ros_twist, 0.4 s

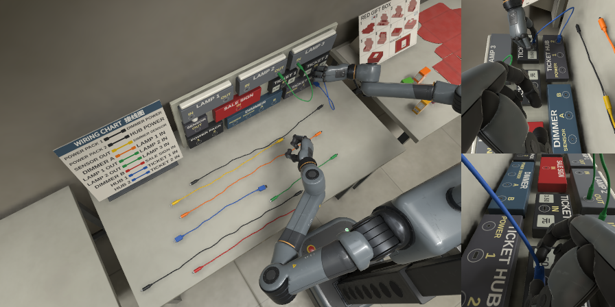R 755 -128 145, 81 13 -57, 2 97 24, 11, tips 17 27 107, 26 65 109, 6 44 75, -13 41 67. L 492 175 167, 74 26 -62, -48 85 -22, 14, tips 18 -25 107, 26 -68 109, 6 -44 75, -13 -40 66. Base. Camera 95 638 1279, 38 -19 -90, -45 -89 0

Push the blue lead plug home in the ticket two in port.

right_twist: {linear: {x: 0.000, y: 0.000, z: 0.000}, angular: {x: 0.00, y: 0.00, z: 0.00}}
right_gripper: {position: 0.006}
right_thumb: {thumb_x: 0.001, thumb_y: 0.001, thumb_z: -0.001}
right_index: {index_x: -0.002, index_y: -0.011, index_z: 0.000}
right_middle: {middle_x: 0.000, middle_y: 0.000, middle_z: 0.000}
right_ring: {ring_x: 0.000, ring_y: 0.000, ring_z: 0.000}
left_twist: {linear: {x: 0.000, y: 0.000, z: 0.000}, angular: {x: 0.00, y: 0.00, z: 0.00}}
left_gripper: {position: 0.014}
left_thumb: {thumb_x: 0.000, thumb_y: 0.000, thumb_z: 0.000}
left_index: {index_x: 0.000, index_y: 0.000, index_z: 0.000}
left_middle: {middle_x: 0.000, middle_y: 0.000, middle_z: 0.000}
left_ring: {ring_x: 0.000, ring_y: 0.000, ring_z: 0.000}
cmd_vel: {linear: {x: 0.000, y: 0.000}, angular: {z: 0.000}}
